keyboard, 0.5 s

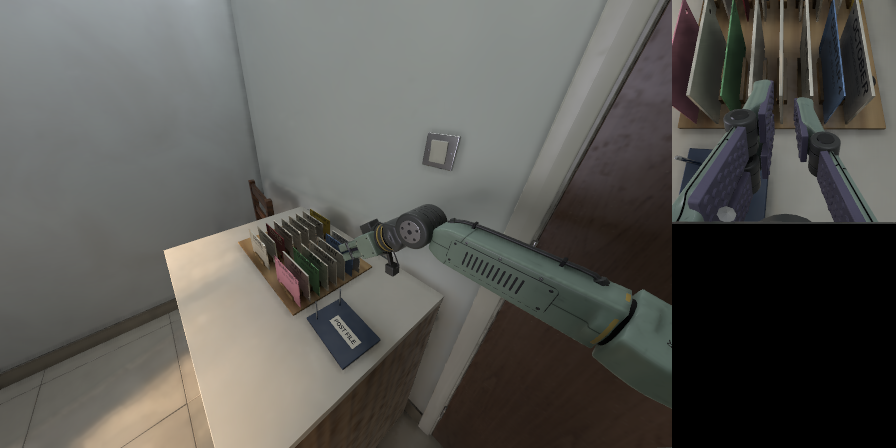R 38 369 494, -48 66 58, 78 0 63, 14. Base. Camera 554, 0 50 86, 100 0 0

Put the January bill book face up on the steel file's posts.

> a26 f44 w27
